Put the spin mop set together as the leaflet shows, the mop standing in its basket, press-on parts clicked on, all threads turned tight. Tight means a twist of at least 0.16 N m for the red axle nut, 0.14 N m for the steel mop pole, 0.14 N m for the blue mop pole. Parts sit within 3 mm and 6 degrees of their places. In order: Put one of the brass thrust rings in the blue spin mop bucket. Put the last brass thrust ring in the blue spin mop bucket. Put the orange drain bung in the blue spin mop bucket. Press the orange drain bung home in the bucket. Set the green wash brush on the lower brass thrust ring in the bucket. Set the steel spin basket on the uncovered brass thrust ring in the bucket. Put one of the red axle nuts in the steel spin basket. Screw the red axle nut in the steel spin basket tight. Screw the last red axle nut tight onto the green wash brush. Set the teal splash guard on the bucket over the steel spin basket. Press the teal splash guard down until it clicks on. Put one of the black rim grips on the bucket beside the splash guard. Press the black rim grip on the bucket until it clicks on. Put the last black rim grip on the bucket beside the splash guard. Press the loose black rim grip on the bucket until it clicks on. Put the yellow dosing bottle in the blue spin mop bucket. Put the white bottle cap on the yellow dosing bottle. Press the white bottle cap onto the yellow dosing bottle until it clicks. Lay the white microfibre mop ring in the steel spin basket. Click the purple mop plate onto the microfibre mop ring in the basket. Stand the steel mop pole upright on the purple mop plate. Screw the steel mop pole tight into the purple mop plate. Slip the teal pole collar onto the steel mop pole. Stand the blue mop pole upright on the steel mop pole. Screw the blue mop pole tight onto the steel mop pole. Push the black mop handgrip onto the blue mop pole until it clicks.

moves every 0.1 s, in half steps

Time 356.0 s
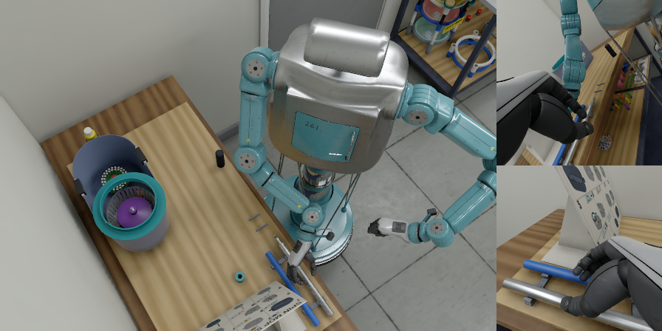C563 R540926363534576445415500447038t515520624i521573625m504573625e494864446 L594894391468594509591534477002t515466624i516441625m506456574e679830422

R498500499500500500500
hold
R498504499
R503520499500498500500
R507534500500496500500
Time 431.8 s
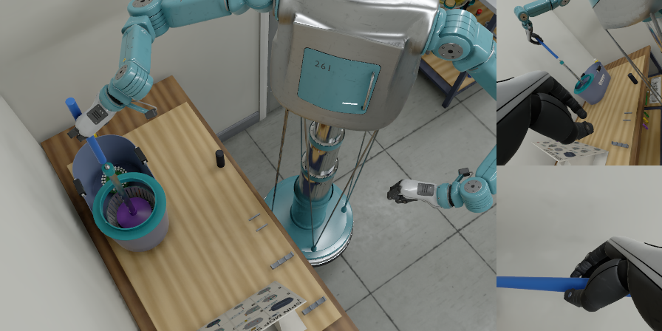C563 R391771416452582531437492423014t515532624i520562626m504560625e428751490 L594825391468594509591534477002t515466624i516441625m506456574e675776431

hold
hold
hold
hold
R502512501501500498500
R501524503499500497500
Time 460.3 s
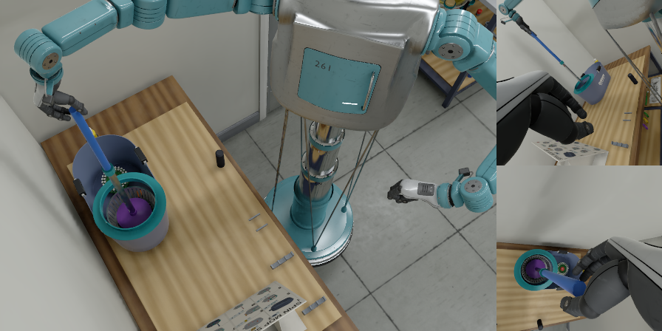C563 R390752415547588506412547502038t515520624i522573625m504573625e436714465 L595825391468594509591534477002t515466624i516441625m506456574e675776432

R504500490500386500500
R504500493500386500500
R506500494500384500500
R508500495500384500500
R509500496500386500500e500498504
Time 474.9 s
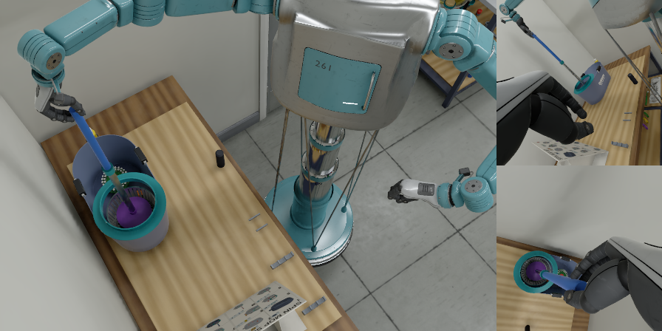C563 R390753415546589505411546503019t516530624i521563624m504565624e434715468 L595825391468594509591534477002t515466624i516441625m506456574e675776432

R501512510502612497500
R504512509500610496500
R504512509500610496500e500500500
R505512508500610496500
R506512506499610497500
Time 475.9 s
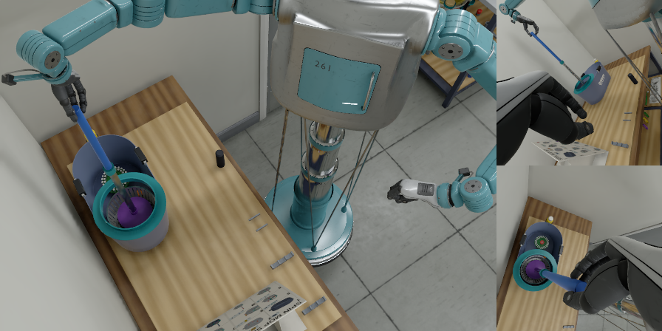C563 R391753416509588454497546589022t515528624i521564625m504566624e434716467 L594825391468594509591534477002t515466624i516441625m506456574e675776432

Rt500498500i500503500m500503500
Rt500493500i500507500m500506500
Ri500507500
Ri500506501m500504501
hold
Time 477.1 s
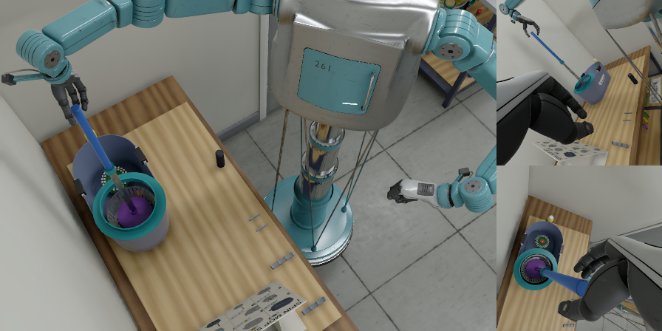C563 R391753416509588454497547588053t515512624i521581626m504581625e434716468 L594825391468594509591534477002t515466624i516441625m506456574e675776432

hold
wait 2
R504502500
R525510502
R547518504
R555524507500498500500e481512556
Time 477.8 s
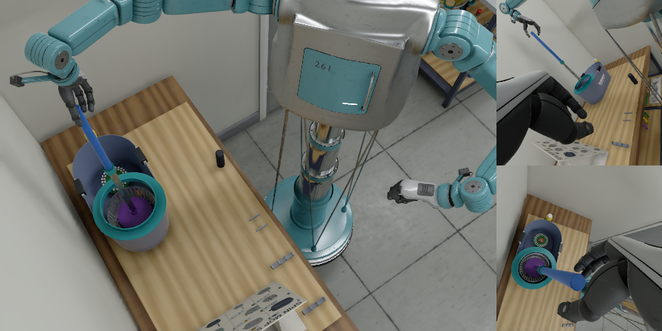C563 R396755416509588454497547588054t515512624i521581626m504581625e432717474 L594825391468594509591534477002t515466624i516441625m506456574e675776432

R555528507500496500500
R553540505502488501500
R551552506503478502500
R544574509504464505500
R539594513506454506500
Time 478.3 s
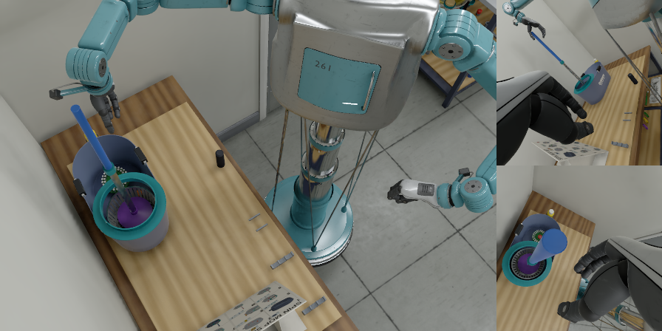C563 R410768418514589457481545587054t515512624i521581626m504581625e428723485 L595825391468594509591534477002t515466624i516441625m506456574e675776432

R536604514507446507500
R536606514508442510500
R537606512508442510500e497522512
R537606512508444510500e498516506
R537606512508444510500
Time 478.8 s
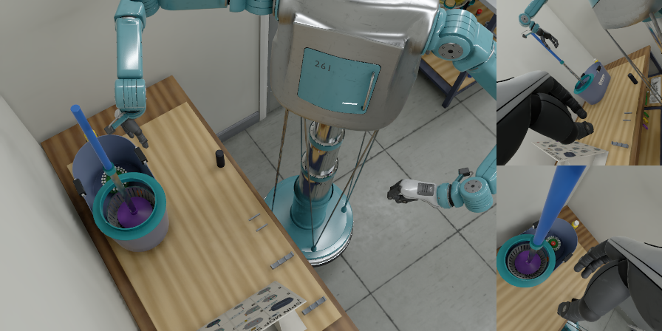C563 R420796423523594474436535568054t515512624i521581626m504581625e427730489 L594825391468594509591534477002t515466624i516441625m506456574e675776432

R536606514508442510500
R536606514506442509500
R537604512505444510500
R537602512505446510500
R536596511506448509500
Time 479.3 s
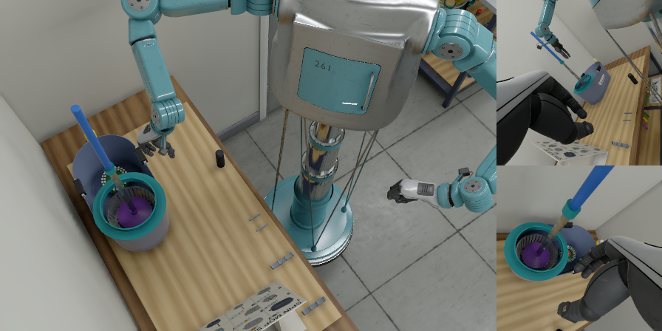C563 R430825427523597494407524527054t515512624i521581626m504581625e427738485 L594825391468594509591534477002t515466624i516441625m506456574e675776432

R530580509506458509500
R522558507504470505500
R511530505501484503500
R502508501
R500500500500500500500
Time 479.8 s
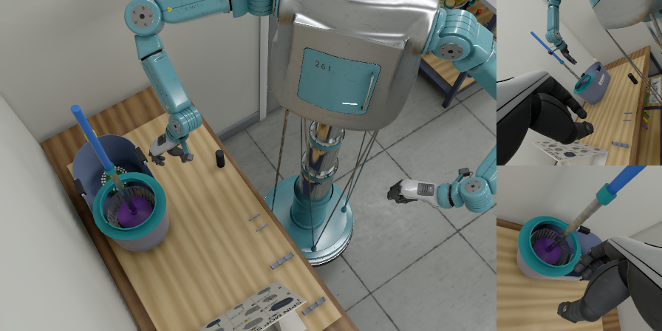C563 R435838429519598502402519505054t515512624i521581626m504581625e428743481 L594825391468594509591534477002t515466624i516441625m506456574e675776432

hold
Re500504504
Re499518516
Re500530522
Re501532524
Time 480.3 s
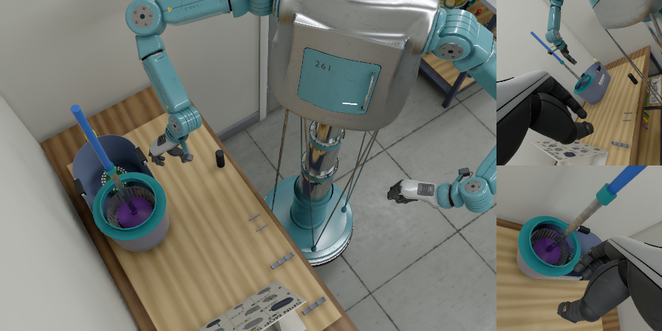C563 R435838429519598502402519505054t515512624i521581626m504581625e428746484 L594825391468594509591534477002t515466624i516441625m506456574e675776432

Re502532523
Re504532524
Re506534520
Re505528518
Re506530520
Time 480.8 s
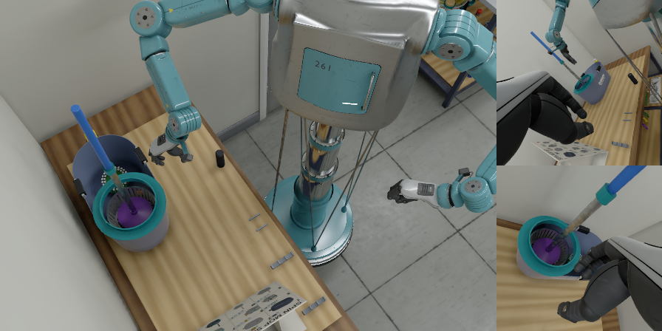C563 R435838429519598502402519505054t515512624i521581626m504581625e429755489 L594825391468594509591534477002t515466624i516441625m506456574e675776432

Re509534520
Re510532518
Re511532516
Re512534515
Re514536516
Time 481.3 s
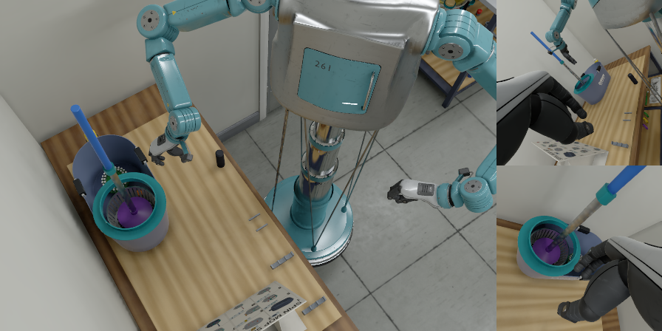C563 R435838429519598502402519505054t515512624i521581626m504581625e432763494 L594825391468594509591534477002t515466624i516441625m506456574e675776432

Re518540516
Re521544516
Re525546516
R501500498e529550514
Re535552513
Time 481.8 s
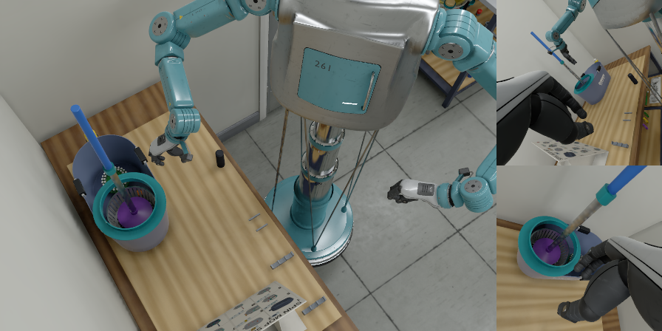C563 R435838429520598502402520505054t515512624i521581626m504581625e438775498 L594825391468594509591534477002t515466624i516441625m506456574e675776432

Re539556510
Re544556509
Re549558505
Re552554500
R500500500e539538499
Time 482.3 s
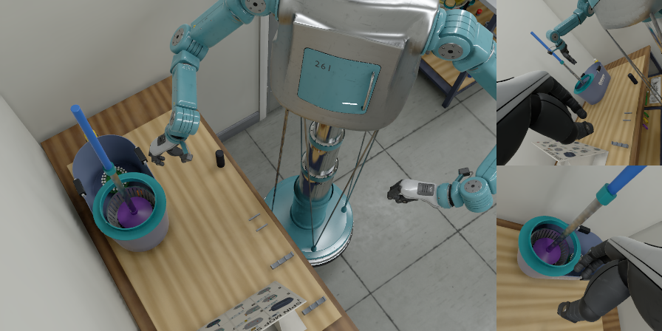C563 R435838429520598502402520505054t515512624i521581626m504581625e450790500 L594825391468594509591534477002t515466624i516441625m506456574e675776432

Re517516499
hold
hold
R512520519499494502500
R525542539498490503500
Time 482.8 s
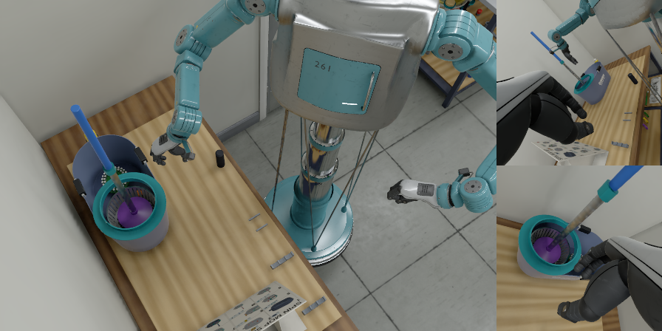C563 R436841431519598502402519502054t515512624i521581626m504581625e452792502 L594825390468594509591534477002t515466624i516441625m506456574e675776432

R535560560498486506500
R540570571497482508500
R546578577496480510500
R548580578496480510500
R547582579497480508500e524484570
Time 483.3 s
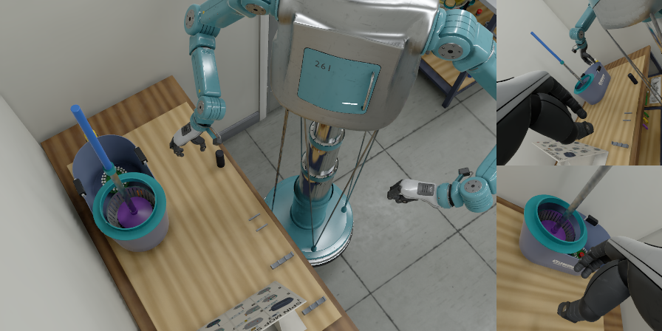C563 R447860451510599502402511485054t515512624i521581626m504581625e458791522 L594825391468594509591534477002t515466624i516441625m506456574e675776432

R547582579497480508500e524484560
R547580579497480508500
R548580580497480508500
R546578577497480508500
R542572572496482507500
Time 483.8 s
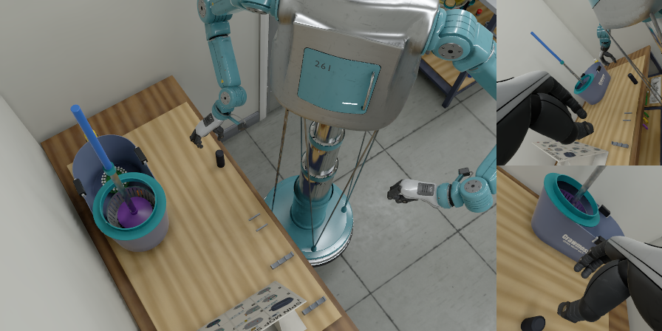C563 R459882472503600501406503467054t515512624i521581626m504581625e467789536 L594825391468594509591534477002t515466624i516441625m506456574e675776432

R534558559497486505500
R524544544500490504500e522504509
R512524522501494503500
R504508505
hold
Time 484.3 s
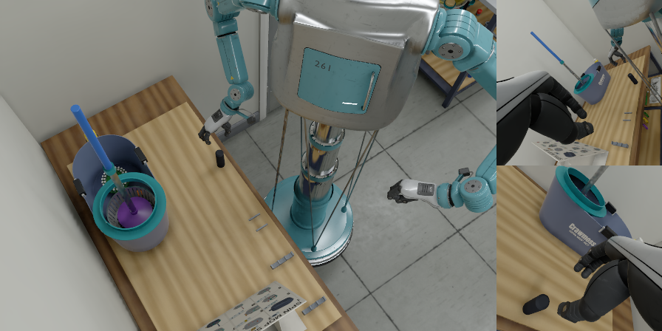C563 R464890479500600500408500460054t515512624i521581626m504581625e473790539 L594825391468594509591534477002t515466624i516441625m506456574e675776432

hold
R500500500
R498508499e524512511 L500508500e497518505
R498524499e551532520 L500524500e492540509
R500538500e565548520 L500540500e491556511
R502548501e570556513 L500550500e489562510
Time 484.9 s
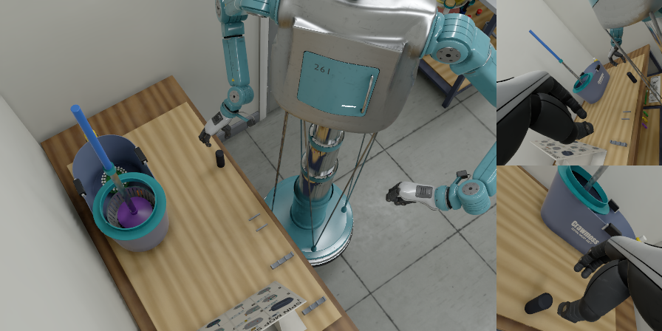C563 R464895479501600500408501461054t515512624i521581626m504581625e482796542 L594830391468594509591534477002t515466624i516441625m506456574e673783433

R499552502e565556506 L500552500e490560508
R499548502e556552502 L500546500e493554507
R500540500e546546503 L500540500e495548504
R500538500e542546501 L500538500e496546502
R500538500e547548497 L500538500e496548502
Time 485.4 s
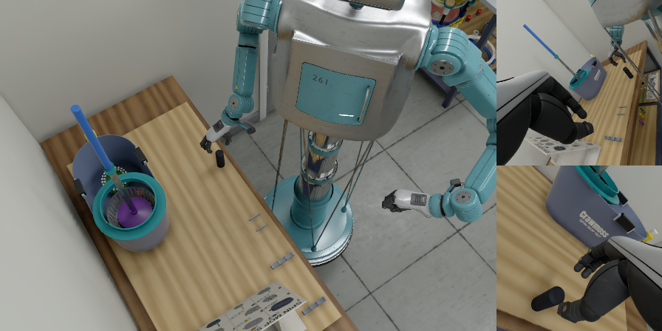C563 R464907479500600500408501461054t515512624i521581626m504581625e496810542 L594842391468594509591534477002t515466624i516441625m506456574e671798435

R500538500e555548495 L500540500e495550504
R501532498e558546494 L500532500e498548503
R501518498e558532491 L500516500e498532503
Re539514491
R499500502
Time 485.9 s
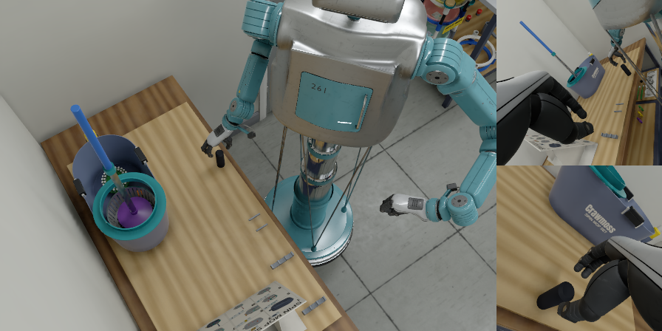C563 R464913479500600500408501461054t515512624i521581626m504581625e509819541 L595848391468594509591534477002t515466624i516441625m506456574e671807436

hold
hold
hold
Re488498504
Re467496510
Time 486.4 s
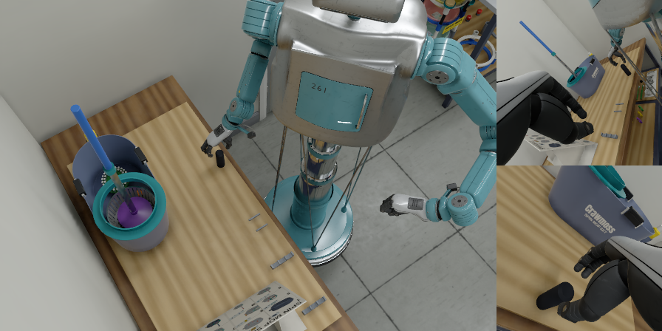C563 R464913479500600500408500461054t515512624i521581626m504581625e508819541 L595849391468594509591534477002t515466624i516441625m506456574e671807436

Re452492512
Re446492511
Re460494508
hold
hold
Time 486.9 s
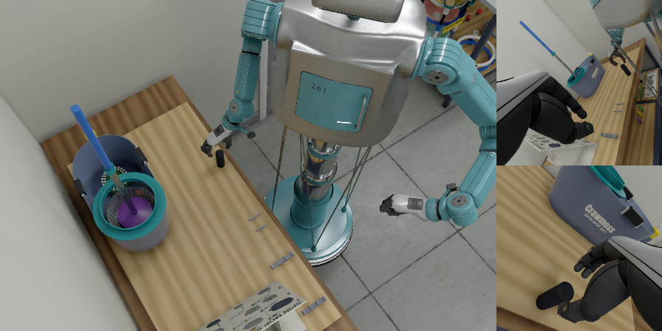C563 R464913479500600500408500461054t515512624i521581626m504581625e499817543 L595849391468594509591534477002t515466624i516441625m506456574e671807436

hold
hold
R500526500
R500554500
R498568499499500502500e503530457
R498568499e490528456
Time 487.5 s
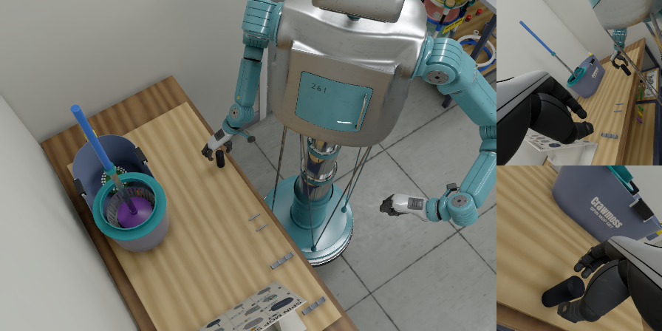C563 R463923479500600500408500461054t515512624i521581626m504581625e500822537 L595849391468594509591534477002t515466624i516441625m506456574e671807436

R500562500e489526458
R500552500t500502500e491522461
R500542500t501506500i500497500m500499500e494518465
R500534500t500502500i500498500e490514470
R503520499t500506500i499496500m500498500e492508483
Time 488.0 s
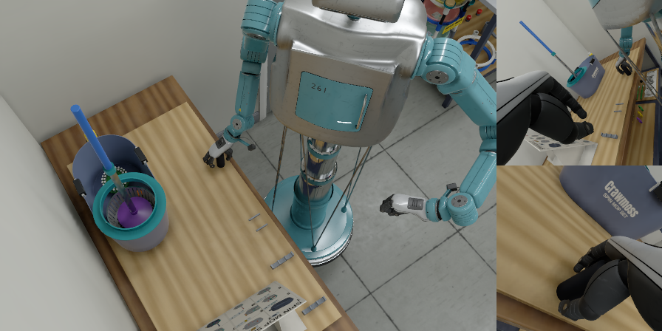C563 R464936479500600500408500461049t515516624i521579626m504580625e497827527 L595849391468594509591534477002t515466624i516441625m506456574e671807436

R500508500t500499500i499500500m500499500
Ri500501500
hold
Rt500502500i500496500m500497500
Rt500505500i500495500m500495500
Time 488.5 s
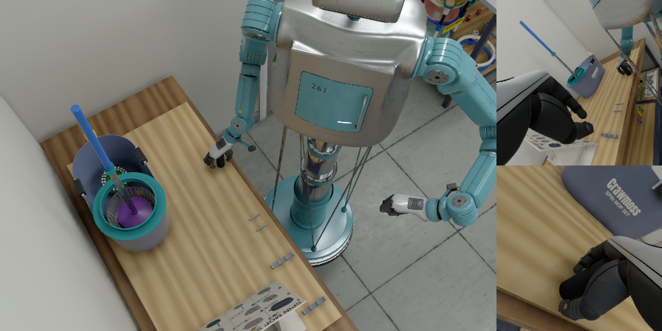C563 R464937479500600500408500461046t515516624i521577626m504578625e497828526 L595849391468594509591534477002t515466624i516441625m506456574e671807436

Ri500495500
Rt500504500i500494500m500495500
Rt500503500i500494500m500495500
Rt500503500i500494500m500495500
Rt500503500i500494500m500495500
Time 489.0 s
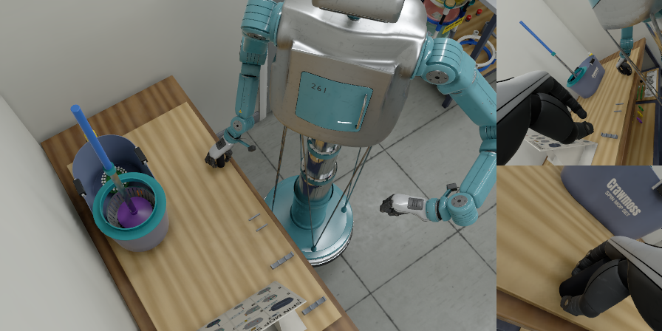C563 R464937479500600500408500461033t515522624i521569626m504570625e497828526 L595849391468594509591534477002t515466624i516441625m506456574e671807436

Rt500503500i500494500m500495500
Rt500504500i500494500m500495500
Rt500499500i500499499m500495500
Rm500495500
Rm500495500
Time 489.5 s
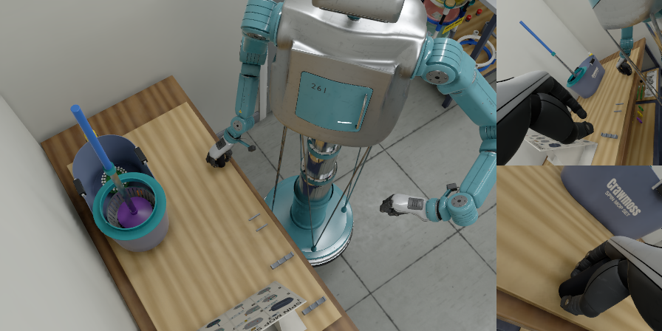C563 R464937479500600500408500461028t515521624i521565625m504564625e497828526 L595849391468594509591534477002t515466624i516441625m506456574e671807436

Rt500508499i500494499m500500499
Rt501514498i500491499m500499499
Rt500511498i500494499m500501499
Rt501510498i499493498m501498499
Rt501511498i499492498m501497499
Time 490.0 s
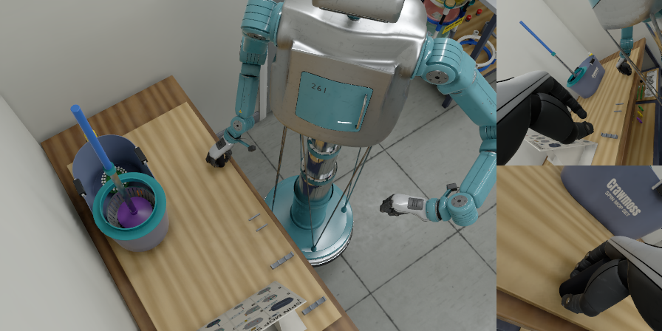C563 R464937479500600500408500461025t515524624i521564625m504564625e497828526 L595849391468594509591534477002t515466624i516441625m506456574e671807436

Rt501511498
hold
R500498500m500497499
R498492499e513492499 L500492500e496496502
R498478499e525480494 L500476500e495482504
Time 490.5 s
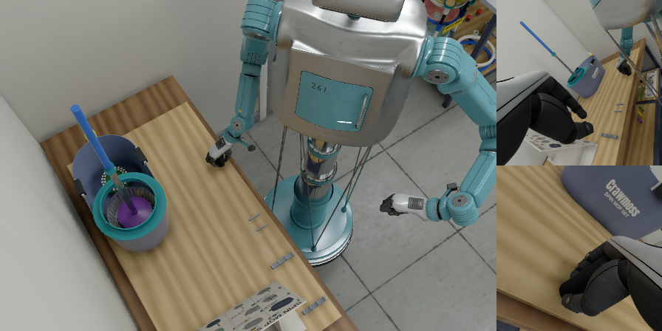C563 R463936479500600500408500461024t515524624i521564626m504564625e498827526 L594847391468594509591534477002t515466624i516441625m506456574e671807436

R500462500e532466494 L500462500e496468502
R500448500e533458500 L500452500e497462501
R500446500e529456502 L500448500e497460501
R499452502e524458499 L500452500e499460502
R500460500e520462491 L500460500e497462501
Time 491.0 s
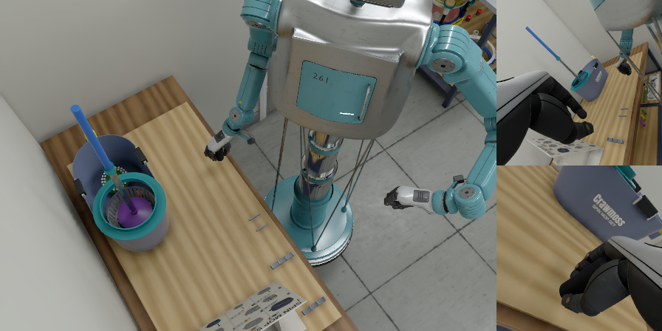C563 R463923479500600500408500461024t515524624i521564626m504564625e505817526 L595834391468594509591533477002t515466624i516441625m506456574e670797436

R501462498e519462488 L499462502e496464502
R500458500e523462491 L500458500e497462501
R500460500e525462487 L500460500e497462501
R500468500e525466476 L500468500e494464501
R500482500e528478468 L500482500e493476503
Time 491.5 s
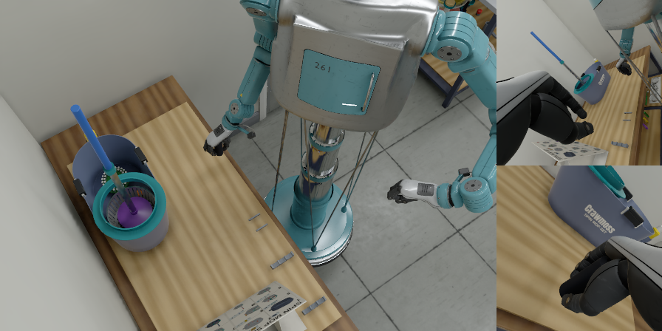C563 R463913479500600500408500461024t515524624i521564626m504564625e511807522 L595825391468594509591534477002t515466624i516441625m506456574e669787437

Re522492476
Rt502512497i500491497
hold
hold
R496494500t501511498
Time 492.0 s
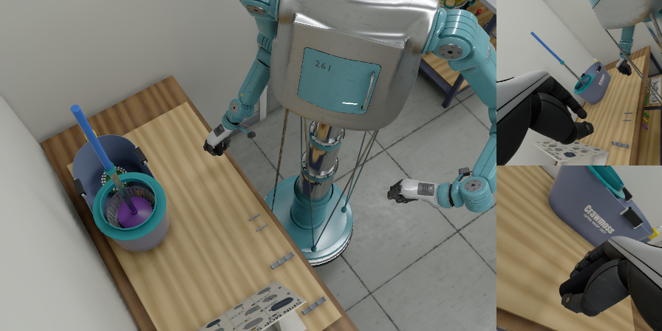C563 R463913479500600500408500461024t516524624i522563625m504564625e514806519 L594825391468594509591534477002t515466624i516441625m506456574e669786437

R484470485499496502500e472490537
R472444470499494502500e448482559
R461424456498490499500t501512497e418474566
R453412447499486497500t502514497i499490497m500497499e403472557
R452408441499484497500t502516496i499489496e403472540
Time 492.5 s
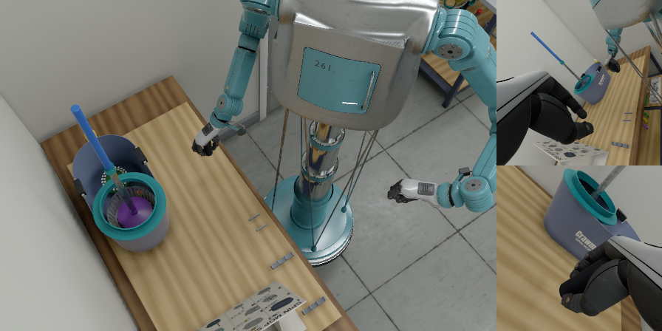C563 R454895469499600499412499453024t515524624i522563625m504564625e498801532 L594825391468594509591534477002t515466624i516441625m506456574e669786437

R453406439498486499500t502516496m500496499e410472523
R455402441498486499500t502518496i499487496m500495499
R455400443498486499500
R460398444500486500500
R466394445499488502500
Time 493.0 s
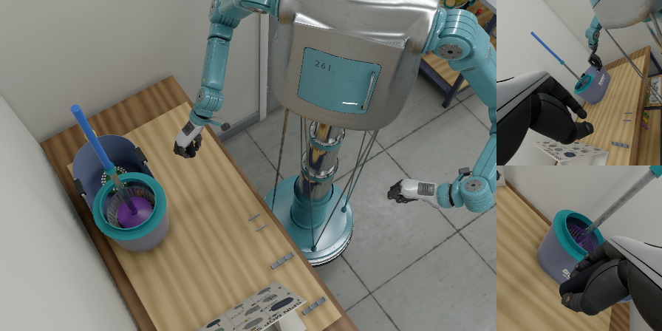C563 R442868454500600499419499442023t516525624i521563625m504563626e476793536 L594825391468594509591534477002t515466624i516441625m506456574e669786437

R474390448498488499500e426464493
R480388449498488499500e427462489
R485386453500490500500e434464484 L500500500
R492386457500492500500e442466480
R498384458498492499500e444466476
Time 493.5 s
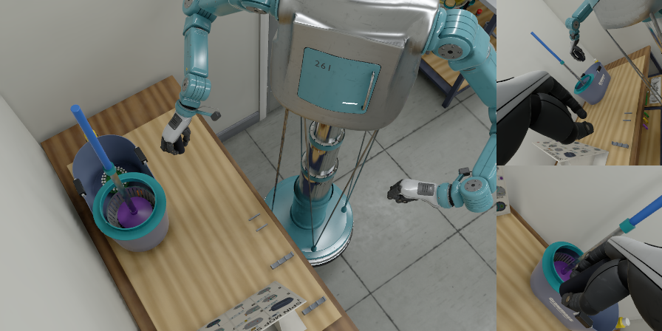C563 R438838441500600498424499434023t516525624i521563625m504563626e458784532 L594825391468594509591534477002t515466624i516441625m506456574e669786437

R501384458498492499500e445468470
R502384459500492500500
R501384461500492500500
R501384461500490500500
R500384460500490500500
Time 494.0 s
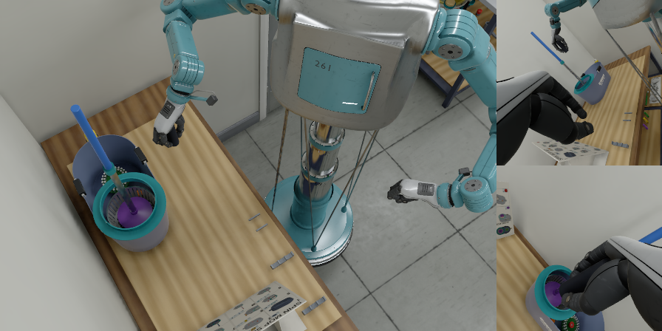C563 R439807430500600497430498428023t516525624i521563625m504563626e444775521 L594825391468594509591534477002t515466624i516441625m506456574e669786437

R495382459500492500500e444448443
R489382462498490499500e450438445
R476386466498488499500
R464388470500486500500
R451390476500484500500
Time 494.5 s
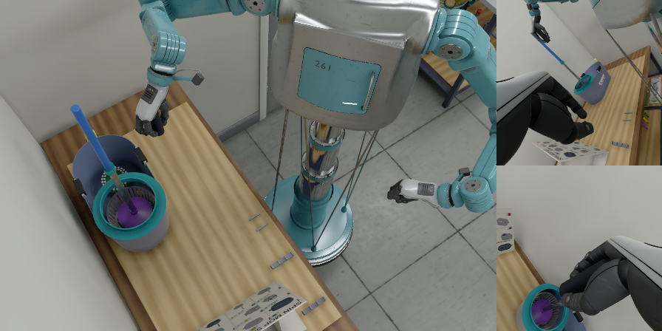C563 R433776421501600497439498421023t516525624i521563625m504563626e431759508 L594825391468594509591534477002t515466624i516441625m506456574e669786437

R440394479498484499500
R428400483498482499500t501511497i499490497m500496498
R419406489497482501500t501512497
R412412494497480501500t501514496i499488496
R407418493497480501500t502517496i499488496
